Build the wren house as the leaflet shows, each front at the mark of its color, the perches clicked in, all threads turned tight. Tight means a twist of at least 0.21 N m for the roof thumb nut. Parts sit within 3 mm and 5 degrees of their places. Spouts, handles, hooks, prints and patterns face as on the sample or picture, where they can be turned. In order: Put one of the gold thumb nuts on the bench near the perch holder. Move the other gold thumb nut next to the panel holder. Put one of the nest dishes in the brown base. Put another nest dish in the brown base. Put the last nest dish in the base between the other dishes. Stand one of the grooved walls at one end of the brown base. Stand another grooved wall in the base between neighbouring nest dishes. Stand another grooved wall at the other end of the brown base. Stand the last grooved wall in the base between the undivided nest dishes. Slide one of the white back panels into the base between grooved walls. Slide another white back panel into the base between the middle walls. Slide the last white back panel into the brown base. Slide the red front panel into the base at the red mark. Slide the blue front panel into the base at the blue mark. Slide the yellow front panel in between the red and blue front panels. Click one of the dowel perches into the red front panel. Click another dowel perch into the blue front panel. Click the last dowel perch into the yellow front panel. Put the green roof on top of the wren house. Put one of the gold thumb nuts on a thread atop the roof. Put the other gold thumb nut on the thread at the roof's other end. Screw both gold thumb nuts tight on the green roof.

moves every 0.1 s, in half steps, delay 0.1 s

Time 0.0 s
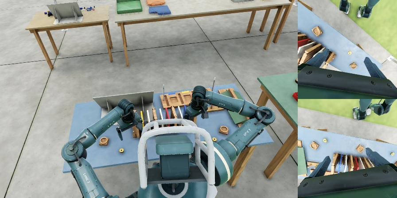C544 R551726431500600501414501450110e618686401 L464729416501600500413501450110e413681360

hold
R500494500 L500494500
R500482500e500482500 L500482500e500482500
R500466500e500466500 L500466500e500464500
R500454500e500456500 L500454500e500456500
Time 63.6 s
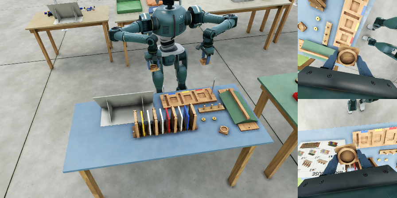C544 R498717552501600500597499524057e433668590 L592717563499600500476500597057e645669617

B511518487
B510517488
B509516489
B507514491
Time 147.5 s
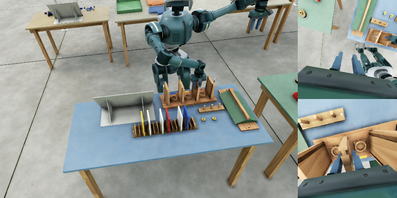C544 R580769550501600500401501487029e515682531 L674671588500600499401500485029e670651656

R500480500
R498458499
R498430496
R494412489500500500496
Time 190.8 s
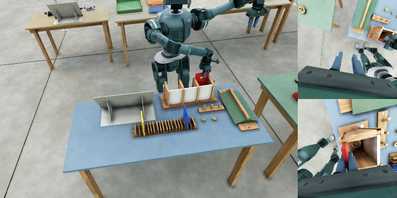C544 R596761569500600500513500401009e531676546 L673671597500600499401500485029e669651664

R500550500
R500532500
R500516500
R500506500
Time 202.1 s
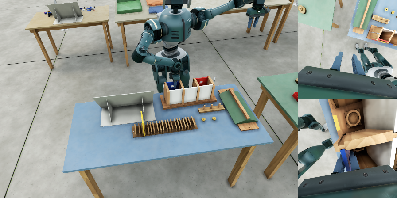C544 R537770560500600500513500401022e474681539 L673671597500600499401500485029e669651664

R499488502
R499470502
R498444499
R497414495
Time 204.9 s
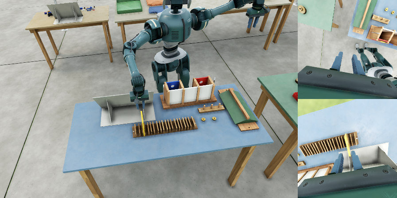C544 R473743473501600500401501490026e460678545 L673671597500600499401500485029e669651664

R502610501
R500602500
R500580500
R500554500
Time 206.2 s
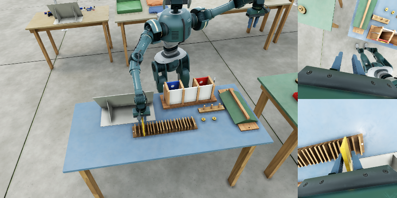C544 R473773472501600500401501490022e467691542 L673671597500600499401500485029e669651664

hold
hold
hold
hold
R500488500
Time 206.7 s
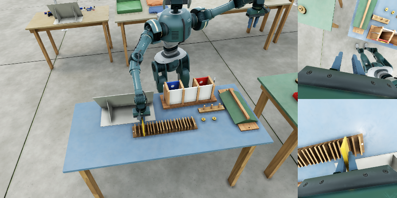C544 R473773472501600500401501490009e467691542 L673671597500600499401500485029e669651664

R500470500e490476499
R503444503e479458503
R512418508
R524410518500506500500
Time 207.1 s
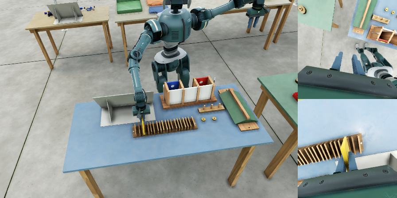C544 R474764473501600500401501490009e462683544 L673671596500600499401500485029e669651664

R539418529500516500500
R556436539501526498500
R573452551501534498500
R586462560503540500500
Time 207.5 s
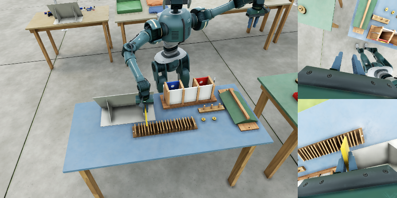C544 R484748480501600500400501504009e455674548 L673671597500600499401500485029e669651664

R592468565503542500500
R596472566500540500500e506474500
R598474567500540500500
R597474569501542498500
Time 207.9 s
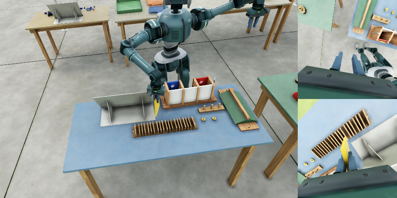C544 R504741494500600500406501534009e455669548 L673671596500600499401500485029e669651664

R595474568501542498500
R596474566501542498500
R596474566501542498500e544474483
R596474566500542500500e553470482
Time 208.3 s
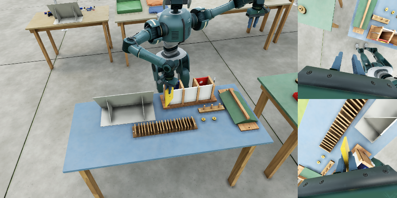C544 R525735509501600500421501561009e463664545 L673671596500600499401500485029e669651664

R595474568500540500500e560468483
R592474565501538498500
R582476559501536498500
R564482546501530498500
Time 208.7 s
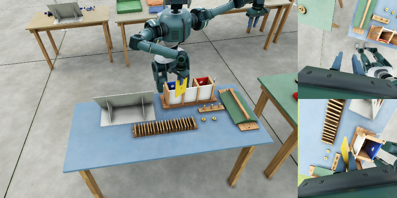C544 R546729523501600500442501581009e476658542 L673671597500600499401500485029e669651664

R543488530501520498500
R525492517500510500500
R512496508500504500500
R506498502
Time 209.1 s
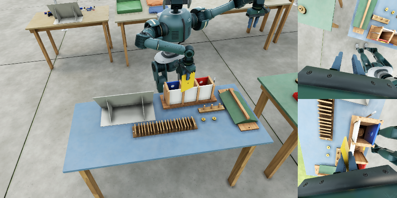C544 R554727529501600500453500588009e481657541 L673671597500600499401500485029e669651664

hold
hold
hold
B500501499
R500500500500502500500 B499505496
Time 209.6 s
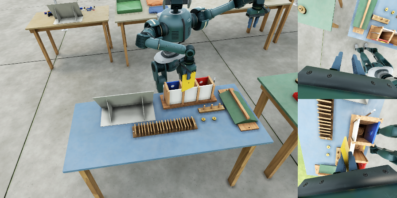C544 R555727530501600500453500588009e482657541 L673671596500600499401500485029e669651664

R500500500 B497510491
R502500501500500500500 B495515486
B494520482
B493524478
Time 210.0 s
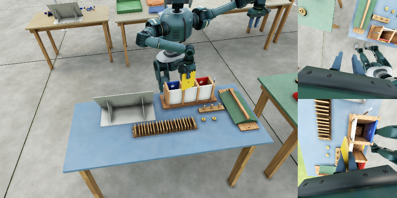C544 R554727534501600500457500590009e482657548 L675671596500600499401500489029e674651664

B491528474
B490531471
R499498502 B490534469
B490536467
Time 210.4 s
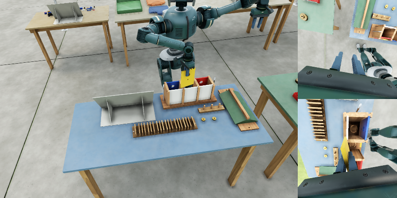C544 R554727542501600500465500594009e484657563 L680671594500600499400500498029e685651662

B490536466
B490537466
B490536467
B490534468
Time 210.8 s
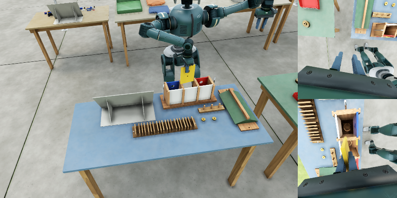C544 R556727553501600500475500597009e488657580 L687671590500600499400500508029e698651657

B490532470
B491530473
B492526476
B493522480
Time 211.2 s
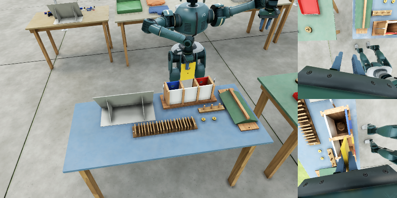C544 R557727560501600500483500598009e491657592 L691671588500600499401500516029e706651654

B494518483
B496513487
R500500500 B498508492
hold
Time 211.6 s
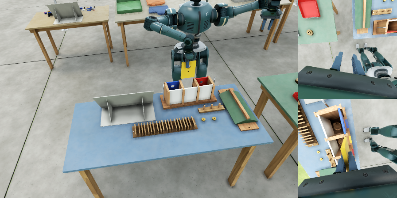C544 R559727565501600500488500599009e495657601 L693671586500600499402500521029e713651651

hold
hold
hold
hold
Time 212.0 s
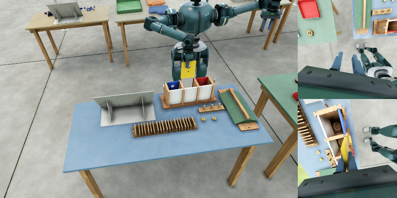C544 R559727565501600500488500599009e495657601 L693671586500600499402500521029e713651651

R501508498
R503516497500498500500
R503514497
R501508498
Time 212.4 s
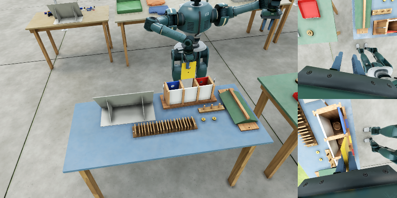C544 R559729564501600500487500599009e495658600 L693671586500600499402500521029e713651651

hold
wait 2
R500502500
R499506502
R497510500
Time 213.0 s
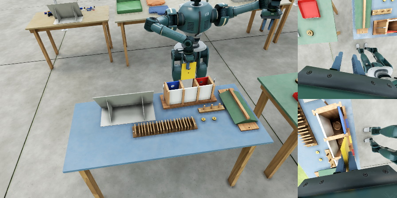C544 R559730564501600500487500599009e495658600 L693671586500600499402500521029e713651651

R498510499
R500510500
R502510501
R500510500
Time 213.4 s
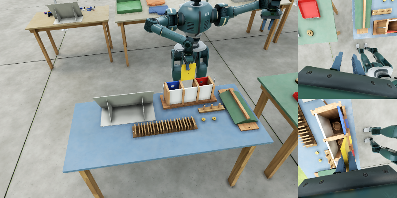C544 R559733564501600500487500599009e495659600 L693671586500600499402500521029e713651651

R500510500
R500510500
R500510500
R500508500
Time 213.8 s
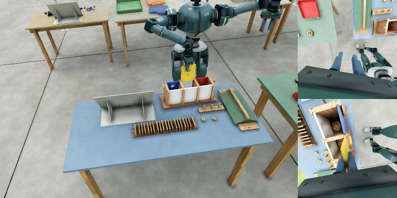C544 R559735564501600500487500599009e495660599 L693671586500600499402500521029e713651651

R500504500
hold
hold
R500516500
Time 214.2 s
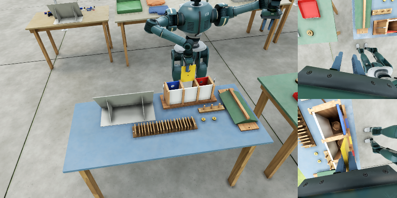C544 R559736564501600500487500599009e495661599 L693671586500600499402500521029e713651651

R500536500
R500560500
R500576500
R500584500
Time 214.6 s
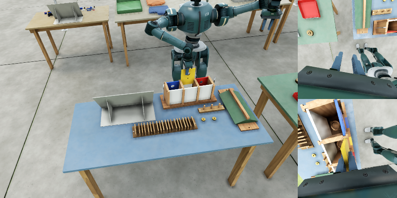C544 R559746564501600500487500599009e496664598 L693671586500600499402500521029e713651651

R500582500
R500576500e516534488
R500568500e518528489
R499550502
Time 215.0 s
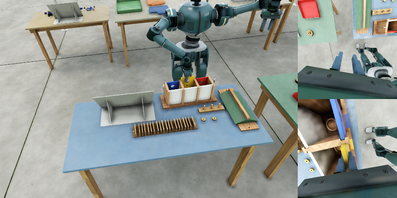C544 R559765564501600500487500599009e500674594 L693671586500600499402500521029e713651651

R499532502
R500516500
R500506500
R500502500
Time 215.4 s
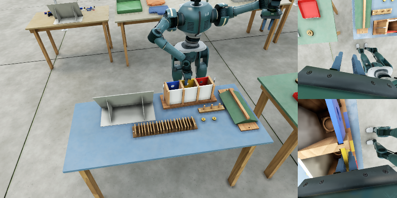C544 R559770564501600500487500599009e501677594 L693671586500600499402500521029e713651651

hold
hold
R500502500500500500513
hold
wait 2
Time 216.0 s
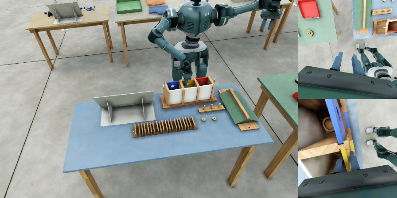C544 R559770564500600500487500599022e502677593 L693671586500600499402500521029e713651651

R500490500 L494508495499500502500
R500472500 L483524485496502502500e500498503
R496448499 L468548472493502502500
R487424499 L452572458489504504500
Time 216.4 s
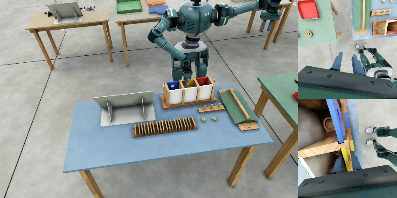C544 R559766564501600500487500599022e500674594 L691675584499600497402500521029e713651651

R472414502 L441590448485504505500e502520483
R455420503500500500500 L437594445482504505500
R434428503 L435594443482506505500
R415442503 L435594443483506507500
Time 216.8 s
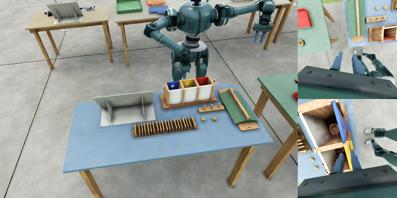C544 R551748565501600499487501599022e489665602 L678694572495599486403499524029e713656645

R404450503 L434594442483504507500
R398454504 L435594443482504505500
R395454504 L434594445482506505500
R398454504e448498566 L437592445482506505500
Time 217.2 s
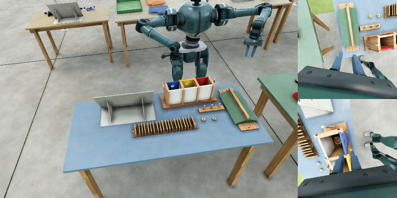C544 R530737565501600499487501599022e473665616 L664715560491596475404498528029e709662636

R402458502 L437596442482504505500
R415464503 L437596442483504507500
R435474501 L435592443483506507500
R455480500 L435594443482504505500e456540448
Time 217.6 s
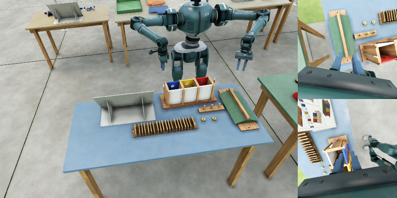C544 R510728566502600499487501599022e465666628 L650736547486592464405498532029e702671624

R476488500 L435592443482504505500
R489494501 L438592443482504505500
L438594443482504505500
L437594445482506505500
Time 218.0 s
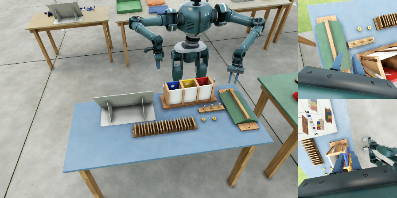C544 R505726566501600499487501599022e464666630 L638754537481587455406498534029e694679616

L435592443482506505500
L437594445482504505500
L444594451485504505500e414574477
L462590464489502504500e421568489
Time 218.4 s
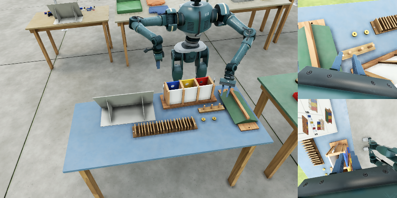C544 R505726566501600499487501599022e464666630 L624774525476580445408499538029e678695608

L479574479
R500500500 L491556489497500500500
L500534494
L501518498
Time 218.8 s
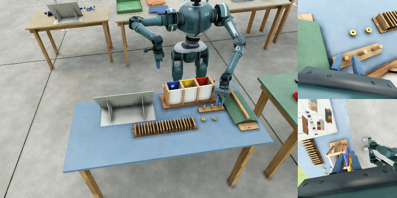C544 R505726566501600499487501599022e464667630 L618792520474577441408499539029e663709607

L501506498
hold
hold
hold
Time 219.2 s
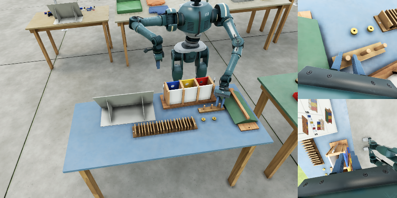C544 R505726566501600499487501599022e464667630 L618793519474576441408499539029e663710607

L500500500500500500470
hold
hold
hold
hold
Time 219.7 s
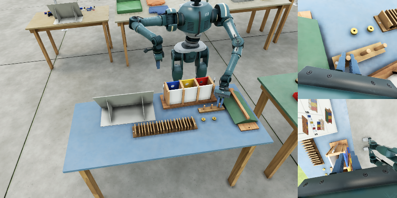C544 R505726566501600499487501599022e464667630 L618793519474576441408499539012e663710607

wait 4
R500498500
Re500504500 Le507502498
Re502510501 L500498500e513504498
Re502516501 Le515504498
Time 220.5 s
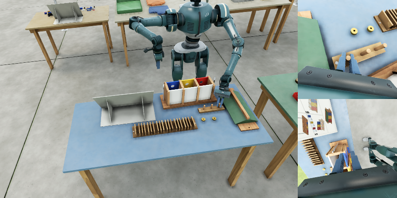C544 R505726566501600500487501599022e464668630 L618793519474576441408499539012e664710607

Re502518501 Le517506496
R500498500e502522501 Le517508496
Re503524500 Le518510497
Re503526500 Le518512497
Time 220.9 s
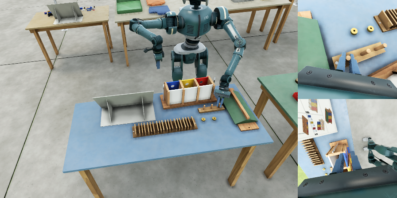C544 R505726566501600499487501599022e465672630 L618793519474577441408499539012e667712606

Re503528500 Le518512497
Re504530498 Le518514497
Re504530498 Le517514499
Re505528497 Le517516499
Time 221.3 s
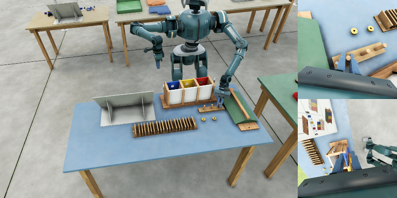C544 R505726566501600499487501599022e465677630 L618793519474577441408499539012e670714606

R501500498e505528497 Le516516500
Re505528497 Le514516499
Re505528497 Le513516501
Re505526497 Le511516499
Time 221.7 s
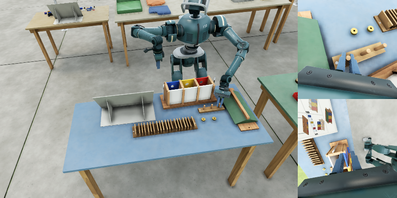C544 R505726566501600499486501599022e466685629 L618793519474577441408499539012e674719606

Re505524497 Le510514501
R498500499e505520497 Le508514499
Re505518497 Le507514501
R500502500e505516497 Le506512500
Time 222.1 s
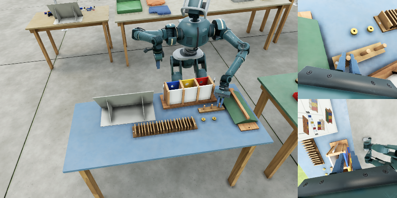C544 R505726566501600500486501599022e468690629 L618793520474577441408499539012e676722606

Re504512498 Le504508501
Re504510498 L500502497e503506500
Le502506501
L500502500
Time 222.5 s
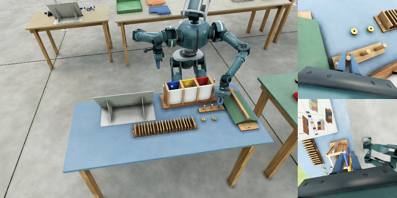C544 R505726566501600500486501599022e468692629 L618793519474577441408499539012e677724606

hold
hold
hold
hold
L500482500
